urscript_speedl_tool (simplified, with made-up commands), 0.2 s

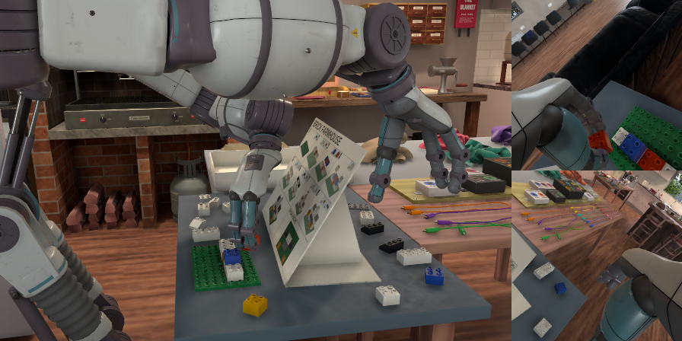R 245 212 684, 1 100 0, 91 -1 41, 119, tips 21 -14 152, 30 130 154, 6 130 155. L -18 353 825, 1 100 0, 22 0 98, 26, tips 21 -35 153, 34 -80 155, 9 -81 154. Base. Camera 1224, 0 26 97, 100 2 0

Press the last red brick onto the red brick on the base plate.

right: speedl(in_tool([0.000, 0.000, 0.000, 0.00, 0.00, 0.00]), a=5)
right: rq_move(0)
right: set_thumb([0.000, 0.000, 0.000])
right: set_index([0.000, 0.000, 0.000])
right: set_middle([0.000, 0.000, 0.000])
left: speedl(in_tool([0.052, 0.042, 0.001, 0.00, 0.00, 1.08]), a=5)
left: rq_move(232)
left: set_thumb([0.000, 0.000, 0.000])
left: set_index([0.000, 0.000, 0.000])
left: set_middle([0.000, 0.000, 0.000])
set_base([0.000, 0.000, 0.00])
